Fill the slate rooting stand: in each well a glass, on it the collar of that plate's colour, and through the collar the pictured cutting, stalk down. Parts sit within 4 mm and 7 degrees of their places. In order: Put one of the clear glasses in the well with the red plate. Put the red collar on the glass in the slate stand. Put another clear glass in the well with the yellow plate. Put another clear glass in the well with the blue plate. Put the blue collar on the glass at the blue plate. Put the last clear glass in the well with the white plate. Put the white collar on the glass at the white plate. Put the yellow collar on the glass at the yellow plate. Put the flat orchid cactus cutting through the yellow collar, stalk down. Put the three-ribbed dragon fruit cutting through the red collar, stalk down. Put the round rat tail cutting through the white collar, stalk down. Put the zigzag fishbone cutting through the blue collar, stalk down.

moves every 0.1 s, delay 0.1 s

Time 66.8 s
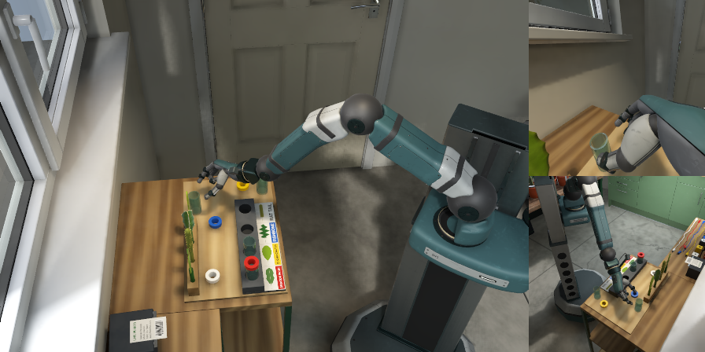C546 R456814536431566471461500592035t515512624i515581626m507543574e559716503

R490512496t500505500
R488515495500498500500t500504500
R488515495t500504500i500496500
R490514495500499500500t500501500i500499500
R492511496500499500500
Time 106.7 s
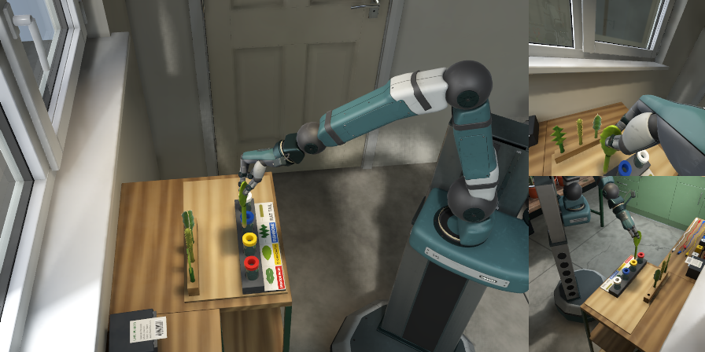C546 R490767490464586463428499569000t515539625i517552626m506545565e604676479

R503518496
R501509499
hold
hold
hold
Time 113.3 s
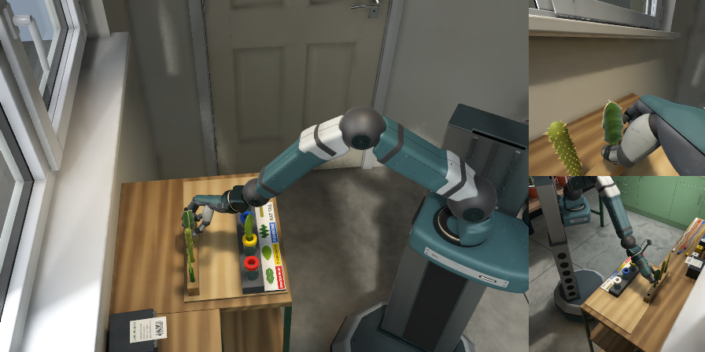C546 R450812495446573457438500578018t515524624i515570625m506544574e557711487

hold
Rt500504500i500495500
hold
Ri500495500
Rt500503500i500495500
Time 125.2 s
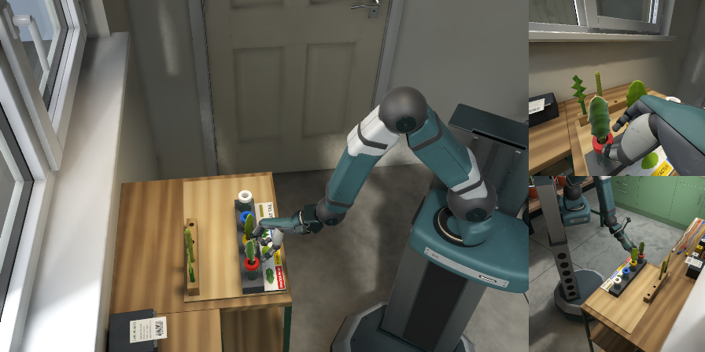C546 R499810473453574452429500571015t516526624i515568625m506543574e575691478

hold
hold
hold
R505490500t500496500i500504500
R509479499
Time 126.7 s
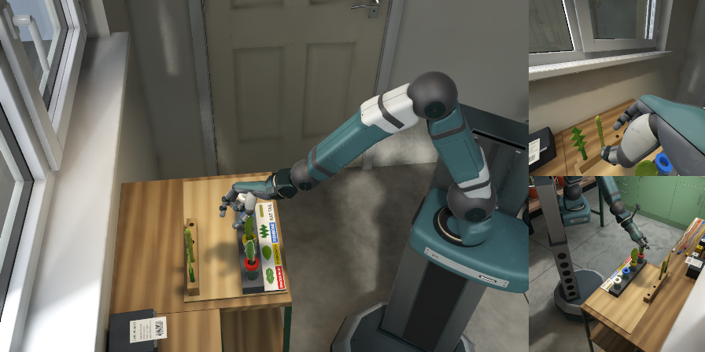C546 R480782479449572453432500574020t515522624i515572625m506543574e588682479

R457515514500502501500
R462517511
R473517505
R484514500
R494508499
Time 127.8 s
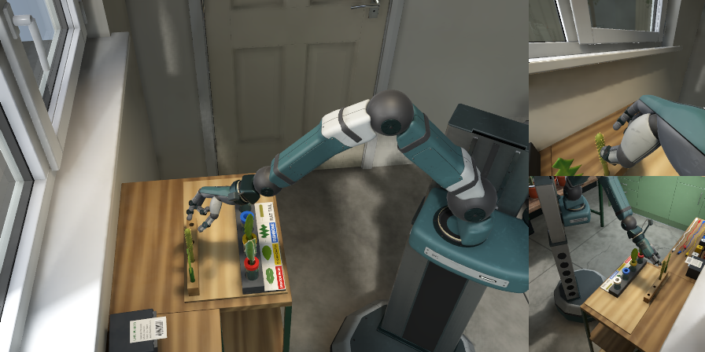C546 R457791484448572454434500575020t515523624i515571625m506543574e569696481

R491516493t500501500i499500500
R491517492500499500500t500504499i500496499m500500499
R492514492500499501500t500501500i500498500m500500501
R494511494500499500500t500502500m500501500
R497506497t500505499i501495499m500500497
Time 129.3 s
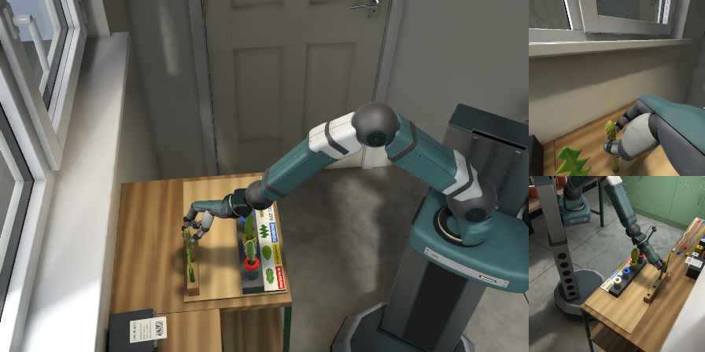C546 R452801479449572453432500573004t515533625i515561626m506543574e562703480

R500499500t501504498i501495498m500500498
R500491500m500500497
R500480500t501506499i501495499
R501469500t500506499m500500497
R502462501m500500497
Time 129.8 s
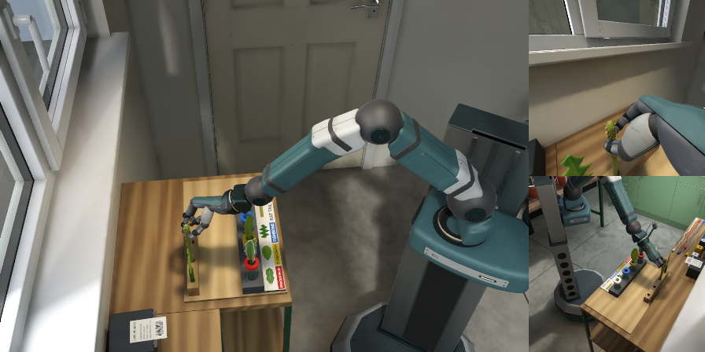C546 R452795479449572453432500573003t516534624i516560625m506544571e564701480

R505459508500501500500t500505499m500500497
R511461516500503500500
R518468526500505500500m500500497
R523475534500506500500
R526480538500507500500
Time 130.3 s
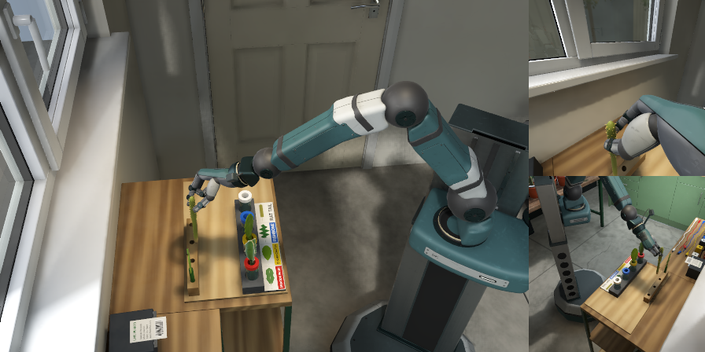C546 R458776488446572455436500577002t515534624i516560625m507544567e576690481

R528484540500508500500
R530490540500508500500
R531496540500508500500
R531500541500508500500
R532502541500509500500
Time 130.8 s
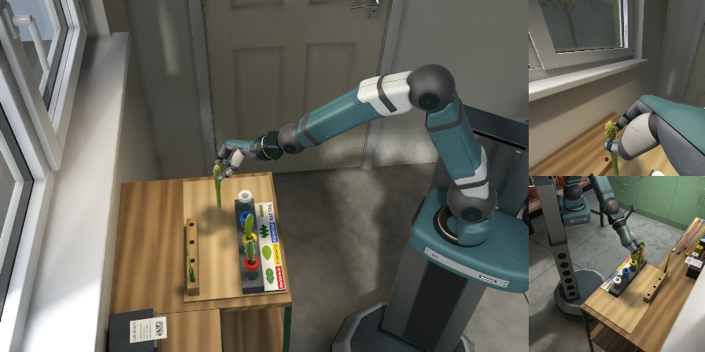C546 R473770509440571464448500586002t515534624i516560625m507544566e589682485

R532502539500508500500
R530503535500508499500
R522507526500506499500
R513512517500504500500
R505510508
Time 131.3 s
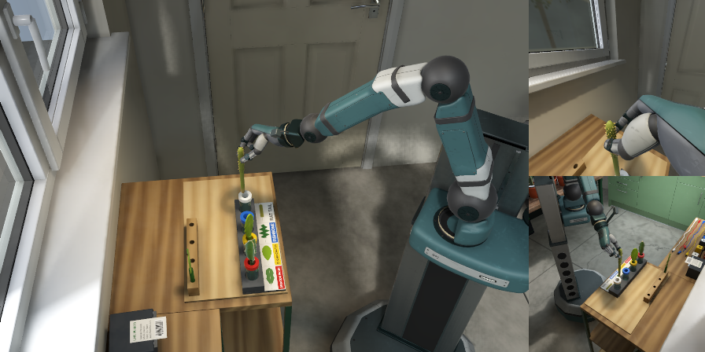C546 R487772526436571472460500592002t515534624i516560625m507544566e596680489

R502504503
R501500501
hold
hold
R500504501500500499500
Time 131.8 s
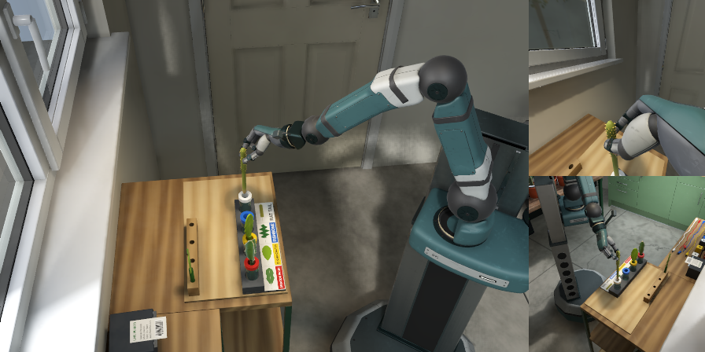C546 R488774528435571473461500592002t515534624i516560625m507544566e595680490

R501509501
R501513500
R501515500
R500521500
R500528500
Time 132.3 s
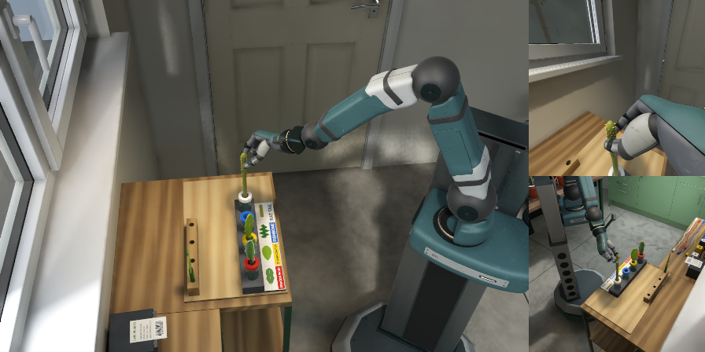C546 R489780528436572473461500592002t515535624i516560625m507544566e593682491

R500532500
R500532500
R501526500
R501519500
R501511500
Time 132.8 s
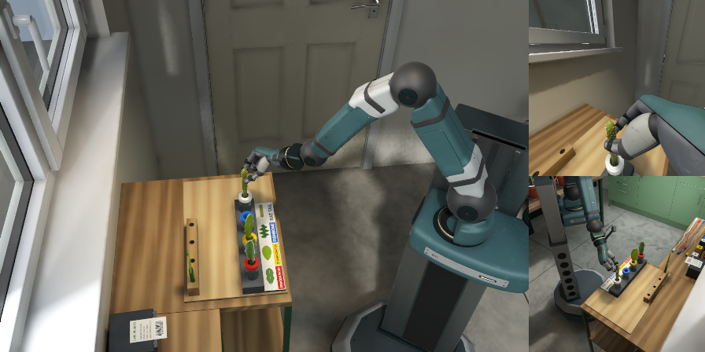C546 R489796528436572473461500592002t515534624i516560625m507544566e583688495

hold
R500500500
hold
Rt501504499i500496499
Rt500502500i500499500
Rt500499500i500501500
Rt500497500i500503500
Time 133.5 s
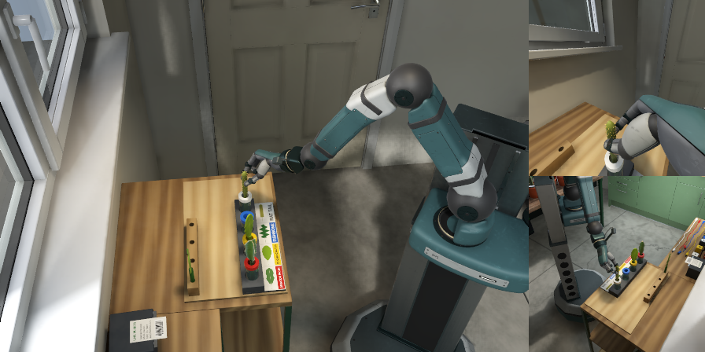C546 R489798528436572473461500592003t516534624i516560626m507544566e581689496

Rt500495500i500505500
Rt500494500i500506500m500500502
Ri500504500m500498504
Rm500498504
Ri499500500m500499504
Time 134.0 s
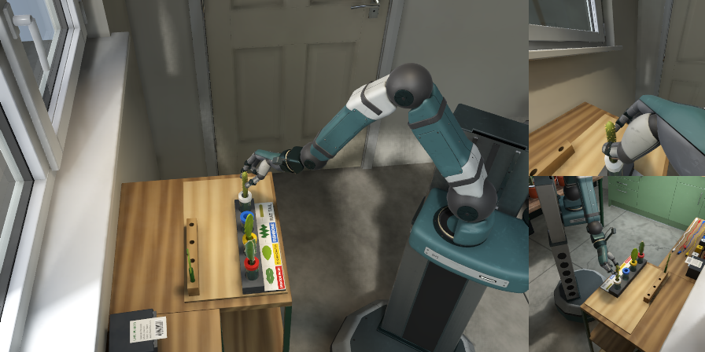C546 R489798528436572473461500592012t515528624i516566626m507543569e581689496

R500494500
R500487500m500500502
R500480500m500501502
R500477500
R500479500
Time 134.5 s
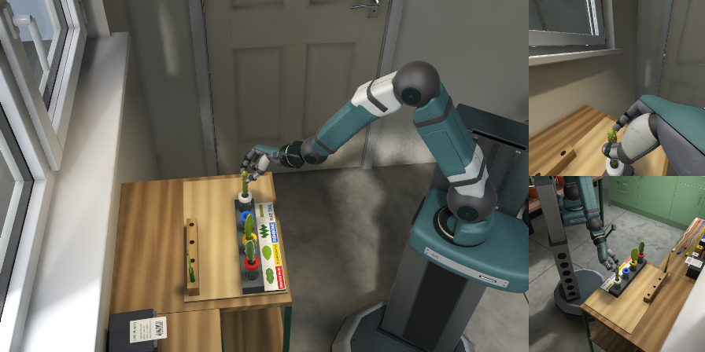C546 R489791528436572473461500592012t515527624i515566626m507542572e584687495

R500484500m500501501
R500491500
hold
hold
hold
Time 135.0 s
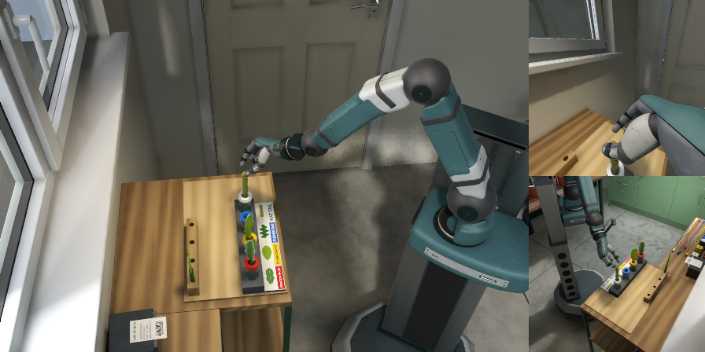C546 R489786528436572473461500592013t515527624i515566626m507543574e589684493

R493500490500498500500t500497500i500503500
R486500479500496500500t500485500i500515500
R479500468499493501500
R475501459499492502500
R475503453499491502500
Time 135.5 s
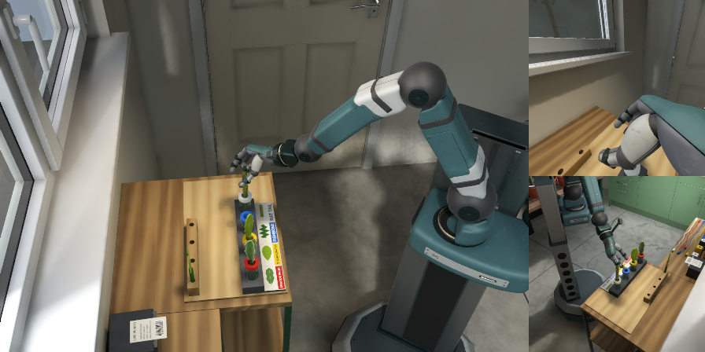C546 R482786518438571468455501589031t515515625i515579626m507543574e586685491

R477505450499491502500
R478505449499491502500
R478503449499491502500
R478501449499491502500
R478501449499491501500
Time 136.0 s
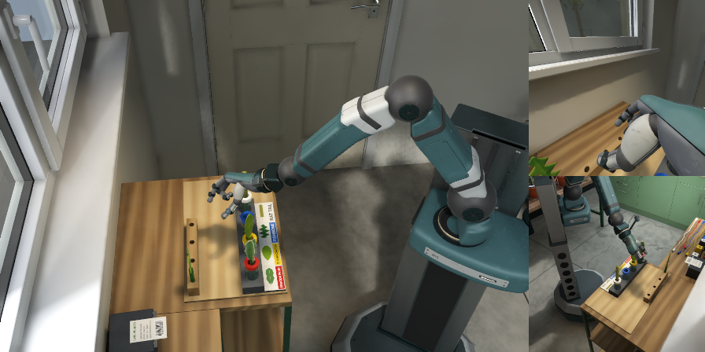C546 R470788492442569456440500580035t515512624i515581626m507544574e579688484

R478502451499491501500
R479503456499492501500
R484507468500494501500
R489510480
R494507490499499500500
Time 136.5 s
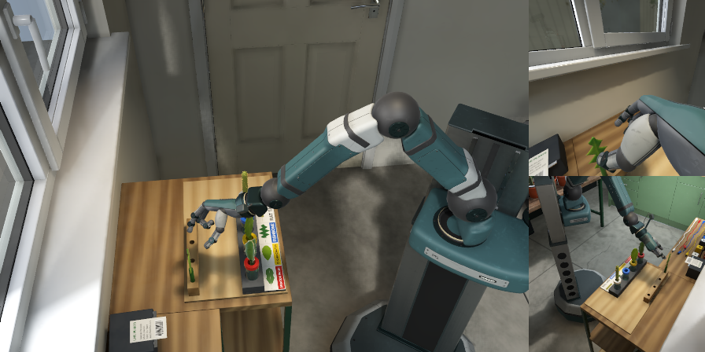C546 R460790470447568449430500571035t515512624i515581626m507544574e571694477

hold
R500500500500500500500
hold
R500501500t500507500i500494500
R497505496500499500500t500513500i500488500
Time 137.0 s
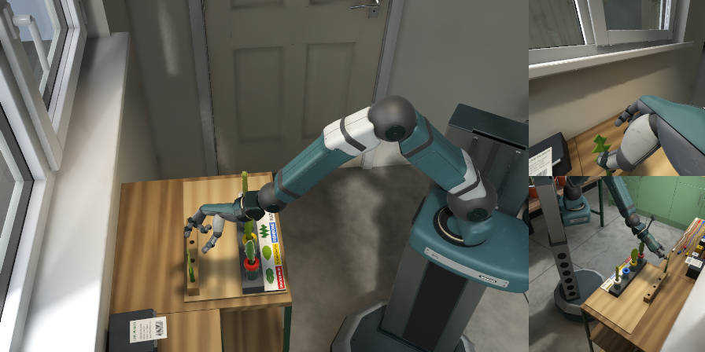C546 R459791468448567448430500571035t515513624i515581626m507544574e570695476

R494511493i500488500
R491515491500498500500t500503499i500497499
R491516491t500505499i501495499m500500497
R492514492500498500500t500499500i500497500m499500500
R494510494t500504500i500493500m500500499
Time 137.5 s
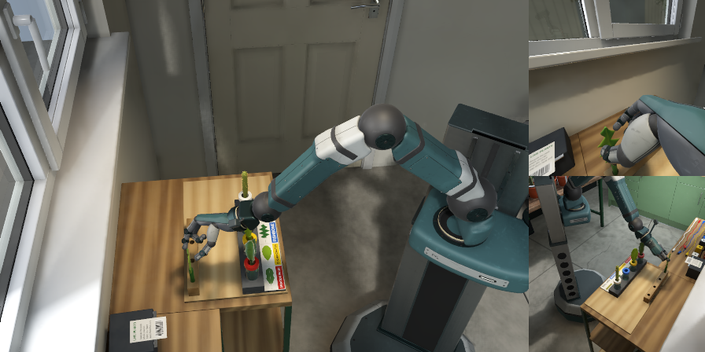C546 R455798464449568447428500569017t515524624i516569625m507544572e565700475

R497506496m500500498
Rt500501500i500499500m500500502
Ri500503500
Rm500500502
Rt500504500i500496500m500500501
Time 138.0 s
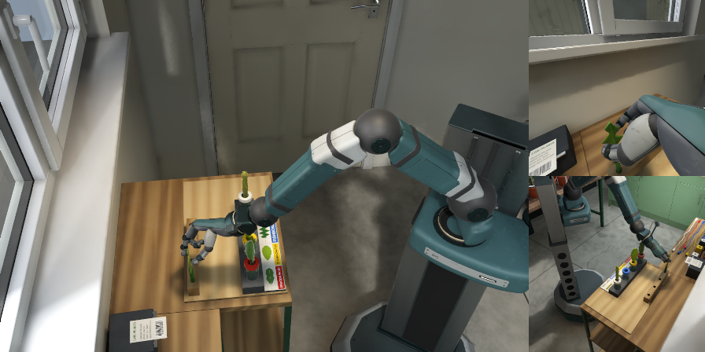C546 R454800463450568446427500569014t515526624i515567625m506543574e563702474

Ri500496500
Ri500496500
Rt500504500i500495500
hold
Rt499503500i500495500
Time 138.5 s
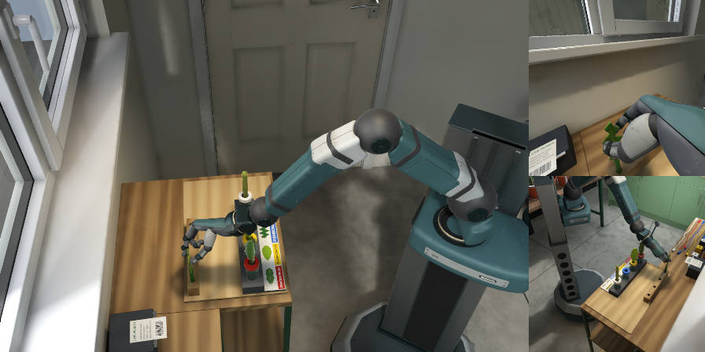C546 R454800463449568446427500569008t516530624i516563625m506543574e563702474

Rt500503500i501495500
Rt500503500i501495500
Rt500504500i501495500
Ri501495500
Rt499504500i500495500
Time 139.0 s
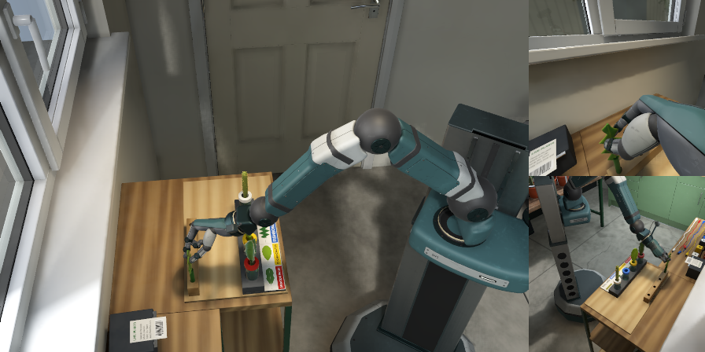C546 R454800463449568446427500569000t515535624i516555626m506543574e563702474

Rt500504500
Rt500504500
Rt500501500i500497499
Rt501505498i501494498m500500498
Rt501506498i501493498m500500497
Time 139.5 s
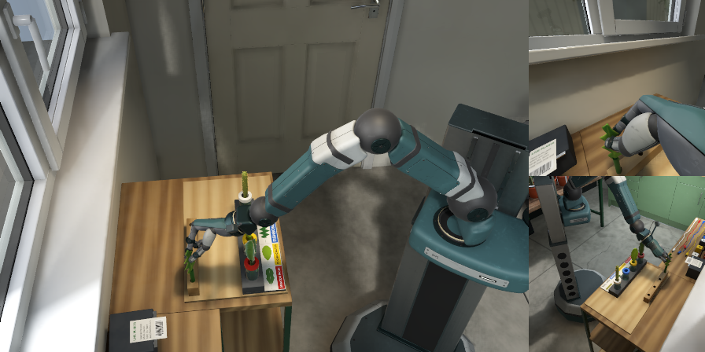C546 R454800463449568446427500569000t515537625i517551625m506543574e563702474

R500498500t501510497i501493497m500500497
R500489500i501494498m500500497
R500478500m500500497
R501467501t500508498i501492497m500500497
R502461503
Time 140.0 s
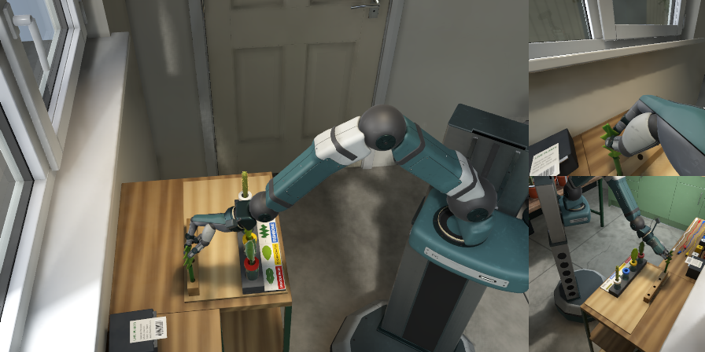C546 R454796463449568446427500569000t515539624i517551626m506543570e565700474

R507462510500501500500m500500497
R513466519500503500500
R521474529500505500500
R527483535500506500500m500501498
R531487536500507500500
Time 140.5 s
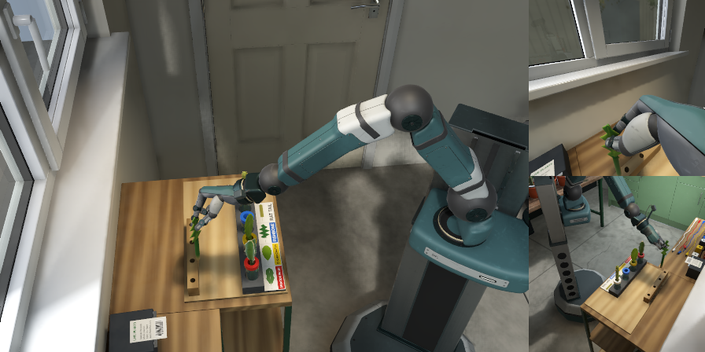C546 R461776473446568450432500573000t515538625i517551625m506543566e577689477

R534489535500507500500
R539492531500506500500
R542494528500506500500
R539496531500507500500
R533497536500508500500
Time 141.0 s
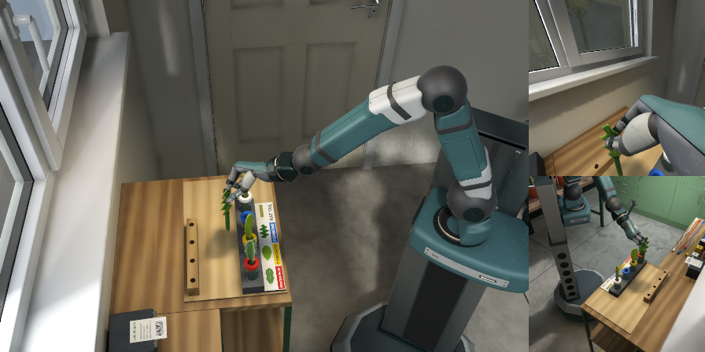C546 R481772490440567456441500581000t515538625i517551625m506544565e593680480

R524498539500508499500
R516500537500508499500
R509506527500506500500
R504509515
R501508507
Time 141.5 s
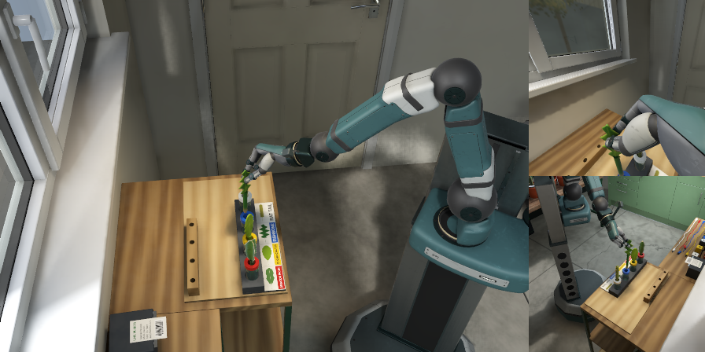C546 R490772507435567464452500588000t515538625i517551625m506544565e600677483

hold
R501500501500500500500
Rt502508497
hold
hold
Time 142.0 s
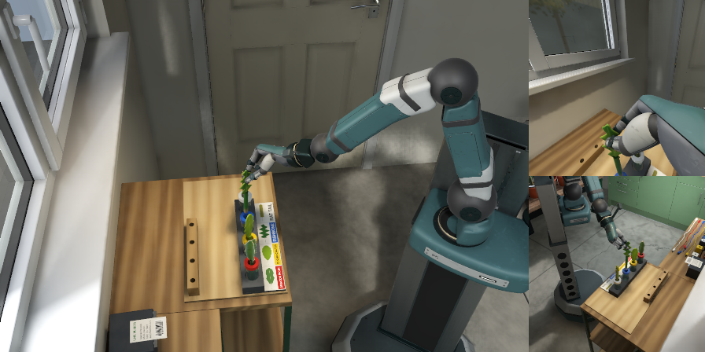C546 R491774508435567465453500588000t515539624i517551625m506544565e599678484

R499502501498501499500
R499504501497502498500
R499506501497502498500
R499508501498501498500
R499511501499501499500
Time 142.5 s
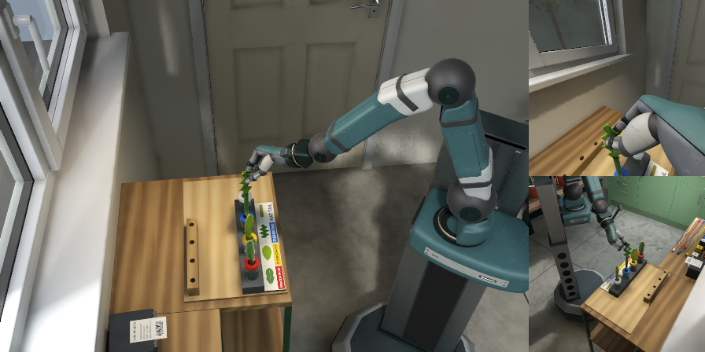C546 R490776509436567464455504589000t515538624i517551625m506544565e598678484

R500515500
R501522500
R500529500
R500532500
R500531500
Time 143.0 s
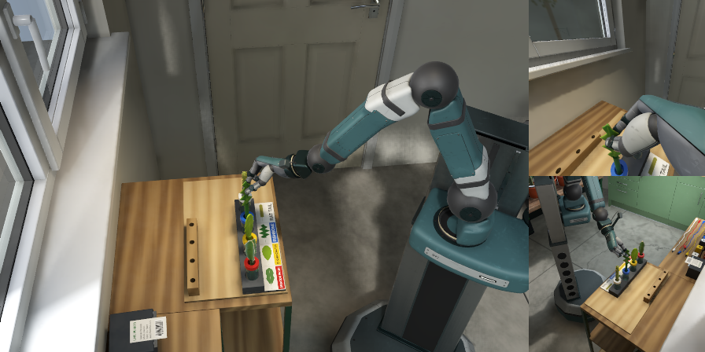C546 R490786509436568464455505589000t515538624i517551625m506544565e591682487

R500525500
R500518500
R500509500
hold
R501500500
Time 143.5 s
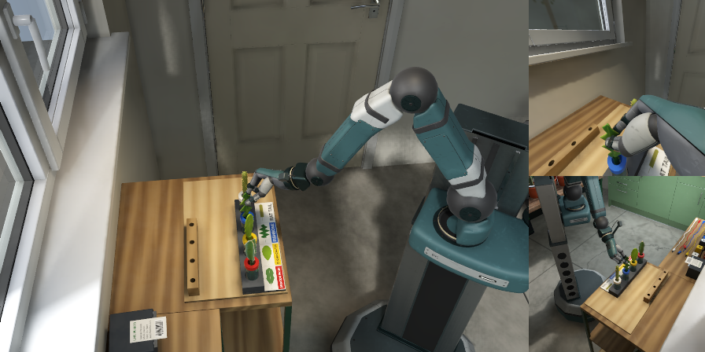C546 R490797509436567464455505589000t515538624i517551625m506544565e582687489

hold
Rt501506498i501495498
Rt500502499i500498499
Rt500499500i500501500
Rt500497500i500503500
Rt500495500i499505500
Rt500491500i498511500m500500502
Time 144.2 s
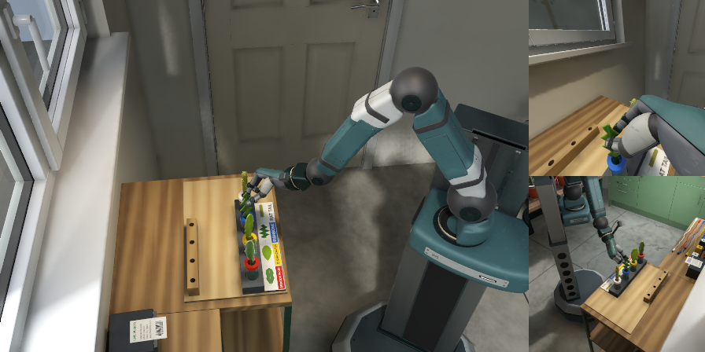C546 R490797509436567464455505589000t515536624i517553625m506544565e582687489

Rt500494500i499509500
Rt500498500m500499507
R500499500
R500493500m500500505
R500486500m500500502
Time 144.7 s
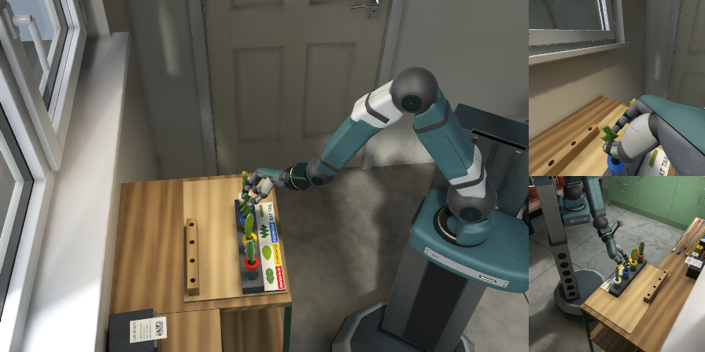C546 R490797509436568464455505589007t515531624i516562625m507543571e582687489

R500480500m500500502
R500478500
R500481500
R500486500m500500501
R500493500
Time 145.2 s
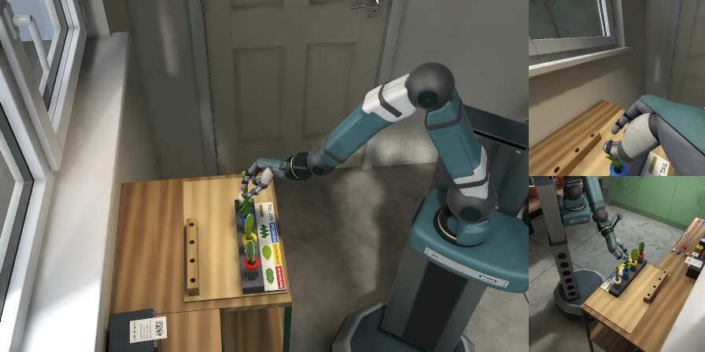C546 R490787509436568464455505589007t515531624i516562625m507543574e589683487

hold
R500500499
hold
hold
R500500500
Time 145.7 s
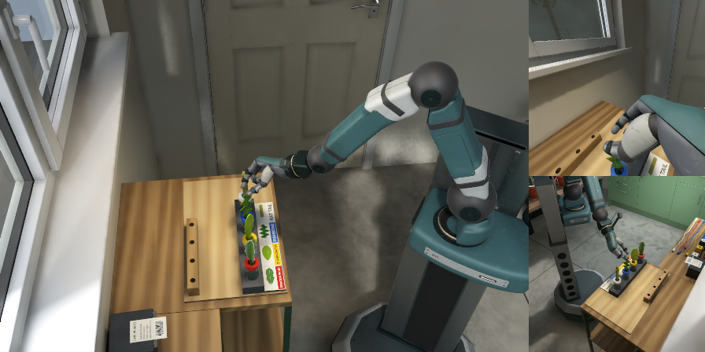C546 R490786509436567464455505589007t515531624i516562625m507543574e590682487

Rt500487500i499513500
hold
hold
Ri500504500
hold
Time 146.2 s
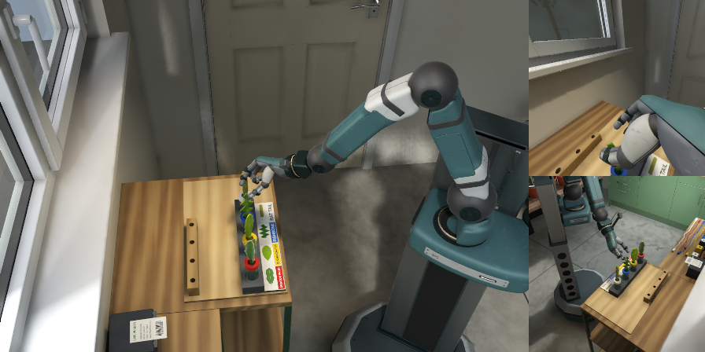C546 R490786509436567464455505589025t515519624i515575625m507543574e590682487

hold
R500501499501499500500
R500502498502498501500
R500504498503498502500
R500505498
R501505499501499501500
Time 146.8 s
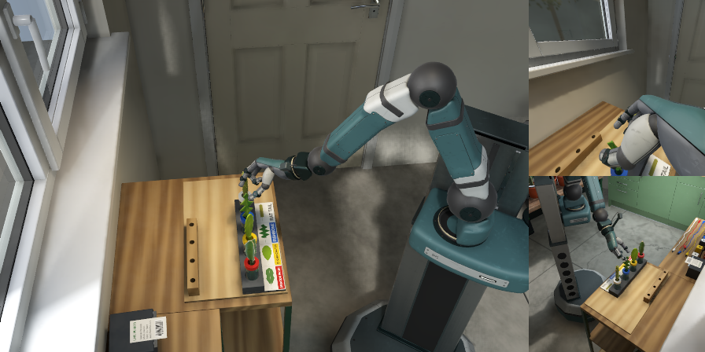C546 R490787508436568464453502588026t515518624i515575625m507543574e589682487

R501506499
R500506499
R500506500501500500500
R500505500
R500505500500500500500
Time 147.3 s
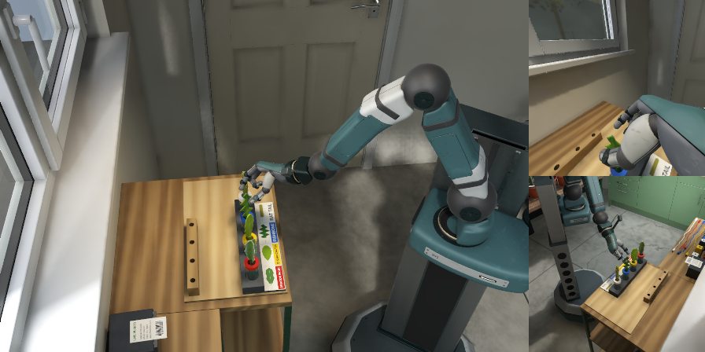C546 R490790508435568465452500588026t515518624i515575625m507543574e587684488

R500506500
R500506500
R500506500
R500505500
R500505500
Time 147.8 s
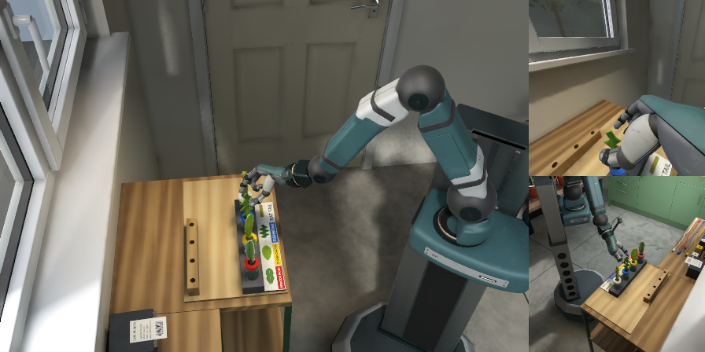C546 R490793508435568465452500588026t515518624i515575625m507543574e585685488

R500506500
R500506500
R500506500
R500505500
hold
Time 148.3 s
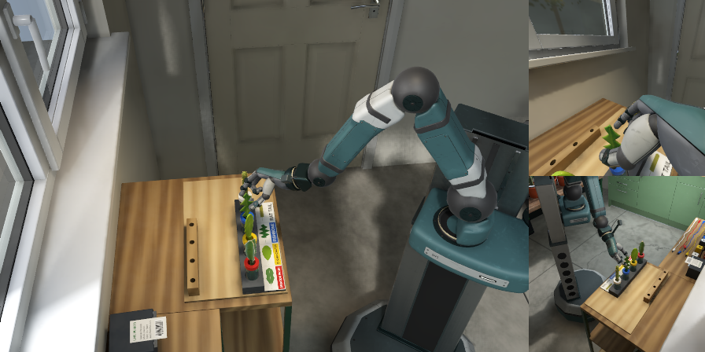C546 R490796508435568465452500588026t515518624i515575625m507543574e582687489

hold
Rt500502500i500498500
Rt500505500i500495500
Ri500495500
Rt500504500i500495500
Rt500504500i500495500
